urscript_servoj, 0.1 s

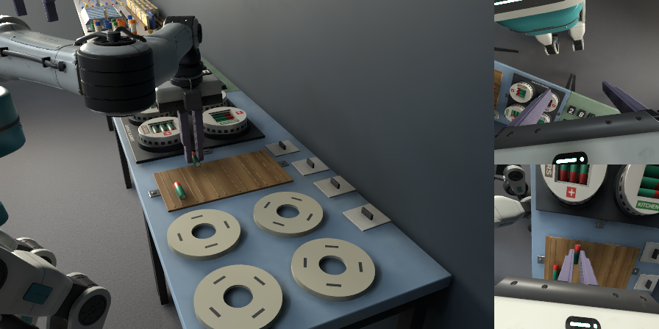R joints 107 91 -111 124 -93 86 -25, 328 -406 38, 0 0 -100, 85 -53 0, 13. L joints 125 30 -86 109 -53 100 -97, 327 89 285, 0 0 -100, 0 100 0, 128. Torso joints 303. Base. Camera -248 -979 483, 69 52 -51, 59 -81 -2
servoj([1.8612, 1.5867, -1.9398, 2.1573, -1.6188, 1.5050, -0.4340]) # right
rq_move(229) # right
servoj([2.1889, 0.5241, -1.5001, 1.8982, -0.9332, 1.7382, -1.6914]) # left
rq_move(0) # left
set_torso([0.303])
set_base([0.000, 0.000, 0.0000])

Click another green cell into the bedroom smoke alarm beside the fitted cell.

servoj([1.9054, 1.4300, -1.9543, 2.1463, -1.5604, 1.5023, -0.3013]) # right
rq_move(255) # right
servoj([2.1881, 0.5251, -1.5005, 1.9006, -0.9340, 1.7367, -1.6907]) # left
